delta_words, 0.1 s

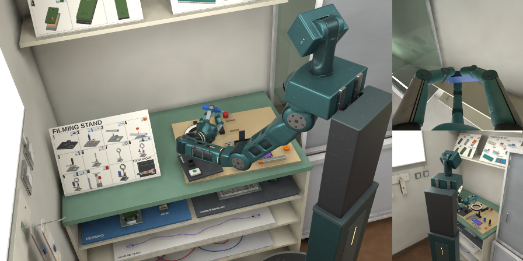R -6 1173 1547, 29 -19 94, -84 -52 15, 18, tips 0 -15 150, 13 7 150, -19 11 152. Base. Camera 1375, -4 64 77, 100 7 0

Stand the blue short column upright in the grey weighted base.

R left 9 up 2 near 13 tipnear 1 ccw 3 tipright 9 close 15t500508496i488493493m518490491 B500500500
